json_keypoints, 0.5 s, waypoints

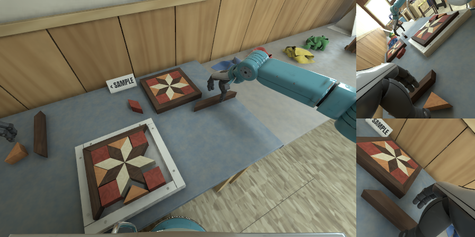R 630 -166 56, 0 0 -100, 91 42 0, 63, tips 15 8 125, 21 86 126, 4 86 126. L 379 566 91, 0 -1 -100, -43 90 -1, 50, tips 15 -15 124, 21 -79 125, 4 -79 125. Base. Camera 142 0 518, 61 0 -80, 0 -100 0
{"right": {"points": [630.3, -166.6, 176.1, 592.3, -183.9, 56.1, 667.8, -148.5, 56.1], "thumb": [15.1, 7.6, 124.5], "index": [21.3, 85.9, 125.6], "middle": [4.3, 86.0, 125.7]}, "left": {"points": [378.5, 567.1, 210.5, 363.8, 597.9, 90.3, 393.7, 535.1, 90.7], "thumb": [14.9, -14.6, 124.3], "index": [21.2, -78.9, 125.2], "middle": [3.9, -79.2, 125.3]}, "base": [0.0, 0.0, 0.000]}

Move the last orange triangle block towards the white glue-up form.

{"right": {"points": [630.2, -166.6, 176.1, 592.1, -184.0, 56.1, 668.0, -148.4, 56.1], "thumb": [14.8, 7.2, 124.5], "index": [21.2, 86.1, 125.6], "middle": [4.3, 85.8, 125.7]}, "left": {"points": [372.3, 557.7, 197.4, 369.0, 592.5, 77.4, 375.5, 523.0, 77.4], "thumb": [15.0, -14.8, 124.2], "index": [21.1, -78.5, 124.8], "middle": [3.9, -79.3, 125.3]}}
